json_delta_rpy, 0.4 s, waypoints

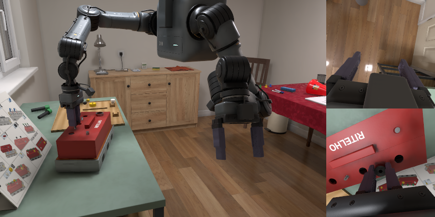R 514 -6 156, 0 0 -100, 59 81 0, 25. L 221 595 227, 16 41 -90, 98 -19 9, 94. Base. Camera 634 980 511, -45 -84 -31, -88 47 1

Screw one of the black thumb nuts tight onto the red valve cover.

{"right": {"position": {"x": 0.1, "y": -0.5, "z": -9.8}, "rotation": {"roll": 0.0, "pitch": -0.1, "yaw": 0.0}, "grip": 0.20}, "left": {"position": {"x": 0.2, "y": -0.2, "z": 0.0}}}
